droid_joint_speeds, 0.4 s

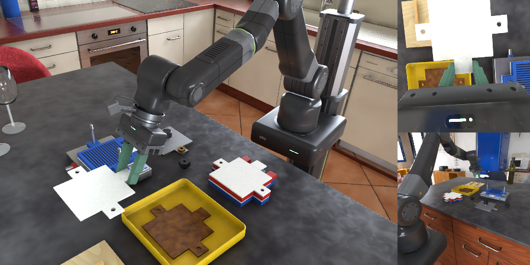R joints -1 51 52 -5 52 11, 802 -61 143, 43 -5 -90, -13 -99 0, 35. Torso joints 529. Base. Camera 1164 431 628, -66 -54 -53, -65 76 4

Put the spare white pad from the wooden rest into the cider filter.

[0.23, -0.24, 0.42, 0.12, -0.19, -0.28, 0.71, 0.000, 0.000, 0.000, 0.000]
